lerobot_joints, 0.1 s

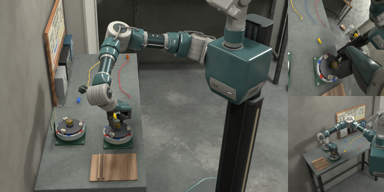R joints 106 35 -115 83 -56 108 32, 485 -183 82, -1 0 -100, -98 -21 0, 19, tips 15 24 124, 15 71 125, 6 43 74, -10 40 66, -21 39 60. Torso joints 629. Base. Camera 1256 846 1063, -55 -62 -55, -75 66 1
{"j1.pos": 105.8, "j2.pos": 34.8, "j3.pos": -115.2, "j4.pos": 83.0, "j5.pos": -55.5, "j6.pos": 108.0, "j7.pos": 31.8, "grip.pos": 19, "thumb_x.pos": 14.6, "thumb_y.pos": 23.5, "thumb_z.pos": 124.2, "index_x.pos": 14.9, "index_y.pos": 70.8, "index_z.pos": 124.9, "middle_x.pos": 6.5, "middle_y.pos": 43.4, "middle_z.pos": 74.1, "ring_x.pos": -10.0, "ring_y.pos": 40.3, "ring_z.pos": 65.8, "little_x.pos": -21.2, "little_y.pos": 38.6, "little_z.pos": 59.7, "t1.pos": 629.5, "forward.pos": 0.0, "left.pos": 0.0, "turn_left.pos": 0.0}

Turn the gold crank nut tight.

{"j1.pos": 110.4, "j2.pos": 31.3, "j3.pos": -120.5, "j4.pos": 89.1, "j5.pos": -64.1, "j6.pos": 108.0, "j7.pos": 11.9, "grip.pos": 19, "thumb_x.pos": 14.8, "thumb_y.pos": 23.6, "thumb_z.pos": 124.2, "index_x.pos": 14.8, "index_y.pos": 70.6, "index_z.pos": 124.8, "middle_x.pos": 6.4, "middle_y.pos": 43.5, "middle_z.pos": 74.3, "ring_x.pos": -10.1, "ring_y.pos": 40.1, "ring_z.pos": 65.7, "little_x.pos": -20.9, "little_y.pos": 38.7, "little_z.pos": 59.8, "t1.pos": 628.6, "forward.pos": 0.1, "left.pos": 0.0, "turn_left.pos": 0.0}
